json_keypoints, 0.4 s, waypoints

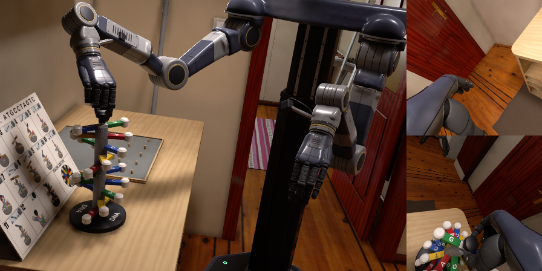R 599 -363 1052, 0 0 -100, 47 88 0, 18, tips 15 23 124, 16 69 125, 7 43 74, -10 40 66, -21 39 59. L 472 125 951, 0 0 -100, -100 0 0, 96, tips 15 12 123, 21 -106 124, 4 -106 125, -13 -107 122, -28 -104 102. Base. Camera 1459 255 1417, -87 -35 -35, -41 90 12
{"right": {"points": [599.7, -363.6, 1172.1, 590.5, -380.0, 1052.1, 608.4, -346.5, 1052.2], "thumb": [15.5, 23.1, 123.9], "index": [15.7, 69.0, 124.9], "middle": [6.6, 43.3, 73.7], "ring": [-9.8, 40.3, 66.1], "little": [-21.4, 39.3, 59.3]}, "left": {"points": [472.3, 125.1, 1070.9, 414.1, 125.3, 951.0, 530.1, 125.3, 950.8], "thumb": [15.0, 12.0, 123.1], "index": [21.1, -105.7, 124.2], "middle": [4.0, -106.2, 125.3], "ring": [-12.6, -106.9, 121.5], "little": [-28.2, -104.4, 102.2]}, "base": [0.0, 0.0, 0.000]}

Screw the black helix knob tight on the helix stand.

{"right": {"points": [599.6, -363.5, 1171.7, 590.6, -367.8, 1051.7, 608.0, -357.9, 1051.8], "thumb": [17.6, 46.1, 118.7], "index": [18.4, 48.7, 119.5], "middle": [6.5, 43.3, 68.2], "ring": [-9.8, 40.2, 60.6], "little": [-20.4, 40.2, 55.0]}, "left": {"points": [472.4, 125.2, 1070.8, 414.3, 125.3, 950.9, 530.3, 125.3, 950.8]}}
